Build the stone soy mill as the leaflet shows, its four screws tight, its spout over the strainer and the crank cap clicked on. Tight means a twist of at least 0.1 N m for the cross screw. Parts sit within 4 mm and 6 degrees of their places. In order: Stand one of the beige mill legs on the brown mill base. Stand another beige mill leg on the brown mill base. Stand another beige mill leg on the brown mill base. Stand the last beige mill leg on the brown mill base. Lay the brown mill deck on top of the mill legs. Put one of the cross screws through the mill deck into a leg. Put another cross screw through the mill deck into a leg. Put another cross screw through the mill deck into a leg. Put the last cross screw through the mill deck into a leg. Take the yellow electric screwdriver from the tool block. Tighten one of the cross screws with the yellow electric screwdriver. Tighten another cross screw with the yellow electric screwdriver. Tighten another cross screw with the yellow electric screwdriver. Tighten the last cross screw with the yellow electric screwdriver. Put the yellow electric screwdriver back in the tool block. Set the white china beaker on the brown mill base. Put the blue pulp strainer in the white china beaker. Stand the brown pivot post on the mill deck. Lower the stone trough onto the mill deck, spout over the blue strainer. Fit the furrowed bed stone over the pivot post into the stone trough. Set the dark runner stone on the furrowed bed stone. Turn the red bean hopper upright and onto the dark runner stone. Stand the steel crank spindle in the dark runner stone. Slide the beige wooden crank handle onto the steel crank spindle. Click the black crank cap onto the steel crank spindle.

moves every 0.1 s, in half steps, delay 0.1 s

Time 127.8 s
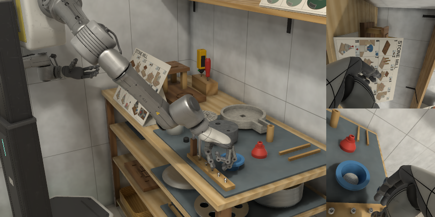C523 R543667522499600500600501491020t516533634i525569636m507569635r489544571e449562523 L405625702570451448428448454104t509510633i525388635m506387635r489387631e278615673

hold
hold
R498512502
R498528502t500502500i500498500m500499500
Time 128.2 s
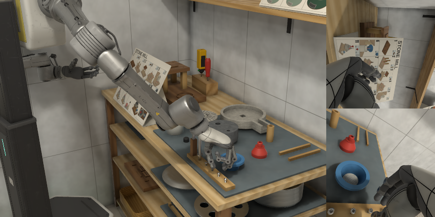C523 R543667522500600500600500491020t516533634i525569636m507569635r489544571e449563523 L405625702569451448428448454104t509510633i525388635m506387635r489387631e278615673

R498534502t501505500i500495500m500495500
R498528502t501505500i500495500
R498516502t501505500i500494500m500495500
R498506502t501505500i500494500m500495500
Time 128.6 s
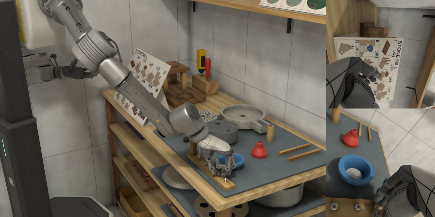C523 R543674523500600500600500491011t516537634i525564636m507565635r489544571e449569525 L405625702570451448428448454104t509510633i525388635m506387635r489387631e278615672

Rt501504500i500494500m500495500
Rt501505500i500494500m500495500
Rt500501500m500499500
Rt500504499i500498499m500499499r500500499
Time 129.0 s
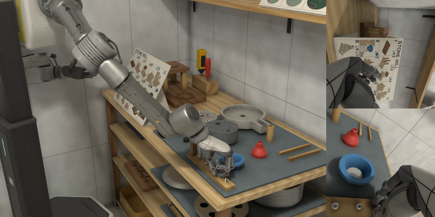C523 R543675523500600500600500491003t517540635i526558636m507560636r489544571e449570525 L405625702569451448428448454104t509510633i525388635m506387635r489387631e278615672

Rr500500497
Rt501507498i500498499m500496499
Rr500500497
hold
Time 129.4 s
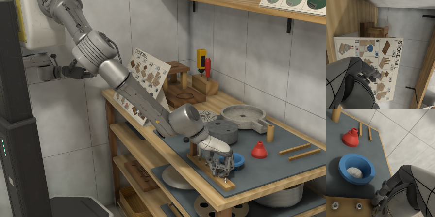C523 R543675523500600500600500491002t517541635i526558636m507560636r489544568e449570525 L405625702569451448428448454104t509510633i525388635m506387635r489387631e278615672

hold
hold
R498474504
R499446512
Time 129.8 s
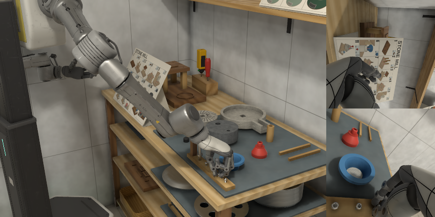C523 R543674523500600500600500491002t517541635i526557636m507560636r489544567e449570525 L405625702569451448428448454104t509510633i525388635m506387635r489387631e278615672

R501426534
R501424558500498500500
R503430580500496500500
R504438592500494500500e518448499
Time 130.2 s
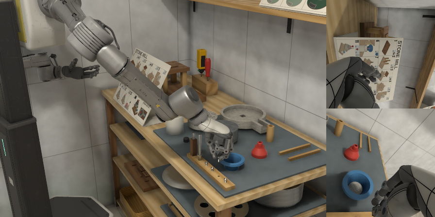C523 R543660531500600500600500492001t517541635i526558636m507560636r489544567e448559522 L405625702569450448428448454104t509510633i525388635m506387635r489387631e278615672

R504446600500492500500
R502452602500492502500
R501458606500492502500
R501462606500492500500
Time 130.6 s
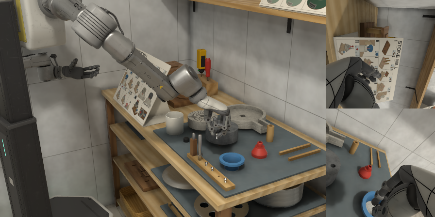C523 R544649551500600499600500497001t517541635i526558636m507560636r489544567e451550522 L405625702569451448428448454104t509510633i525388635m506387635r489387631e278615672

R501466608502492500500
R499468608502492500500
R499470608500490502500
R499474610500488502500e542500527
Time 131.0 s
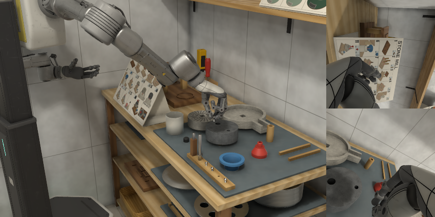C523 R544643574501600500600499503001t517541635i526558636m507560636r489544567e457548525 L405625702570451448428448454104t509510633i525388635m506387635r489387631e278615672

R499476610500488500500e543508529
R499478610500488500500e541520531
R497478611502488500500
R495480611502488500500
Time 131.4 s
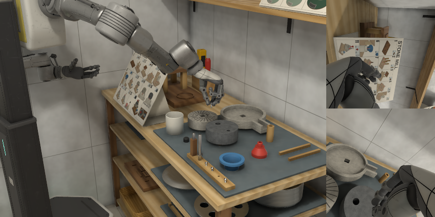C523 R545638600500600499599500512001t517541635i526558636m507560636r489544567e468552533 L405625702570451448428448454104t509510633i525388635m506387635r489387631e278615672

R495484611500488500500
R495486611500486500500i499497499m500496498r500501499
R493488613502486500500
R493490611502486500500
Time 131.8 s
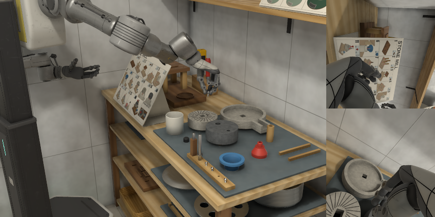C523 R544635623500600499598500521001t517541635i526557636m507560636r489544566e476564542 L406625702570451448428448454104t509510633i525388635m506387635r489387631e278615672

R493490611500484500500
R493492611500482500500
R491492611500482500500
R489494611502482500500e536536573
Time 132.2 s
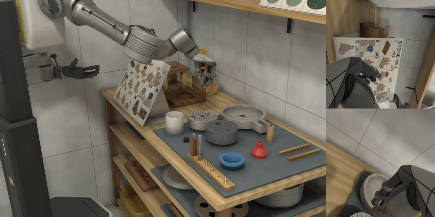C523 R543634647500600499594500533001t517541635i526557636m507560636r489545566e484574557 L406625702570451448428448454104t509510633i525388635m506387635r489387631e278615672

R487494611502482500500
R487496611502480500500
R487496611502478500500
R487498609500478500500
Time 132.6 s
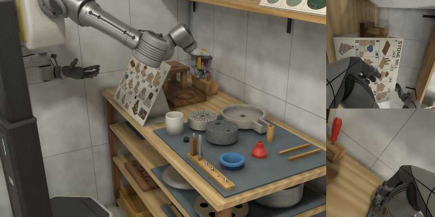C523 R541634670500600500589500546001t517541635i526557636m507560636r489545566e491581574 L406625702570451448428448454104t509510633i525388635m506387635r489387631e278615672

R485500610500478500500
R483500610502476498500
R481498610502474498500e519508585
R481498608502474500500
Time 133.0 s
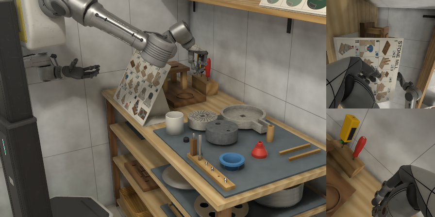C523 R538635691500600499581501559001t517541635i526557636m507560636r489545566e494585588 L406625702570451448428448454104t509510633i525388635m506387635r489387631e278615672

R479498608502472500500
R477500608502470500500
R477498608502468500500
R477496608502468500500
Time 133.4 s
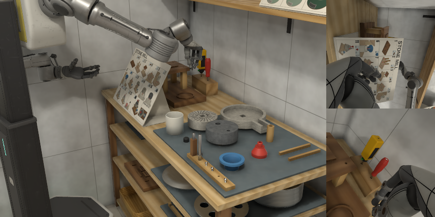C523 R534635717499600499564501577001t517541635i526557636m507560636r489545566e498585611 L406625702570451448428448454104t509510633i525388635m506387635r489387631e278615672

R475494606502466498500
R473494605502464498500
R472496597502464500500
R475500584502468500500
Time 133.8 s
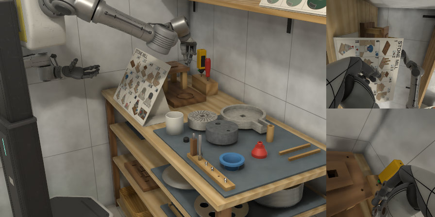C523 R530634736500600499545501589001t517541635i526557636m507560636r489545566e498582626 L405625703570451448428448454104t509510633i525388635m506387635r489387631e278615672

R483512558502478500500
R491522531502488500500e491496537
R497518510502494500500
hold
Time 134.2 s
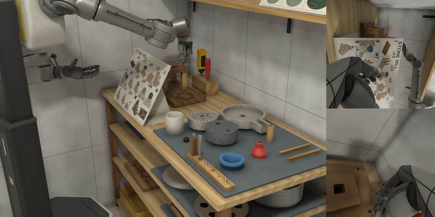C523 R527638748500600499532501595001t517541635i526557636m507560636r489545566e496579639 L405625703569450448428448454104t509510633i525388635m506387635r489387631e278615672

hold
hold
hold
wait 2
R498500496
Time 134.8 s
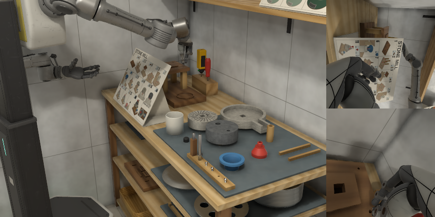C523 R527638748500600500532500595001t517541635i526557636m507560636r489545566e496580639 L405625703569450448428448454104t509510633i525388635m506387635r489387631e278615672

hold
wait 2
R498500496
R496502494
R496504494
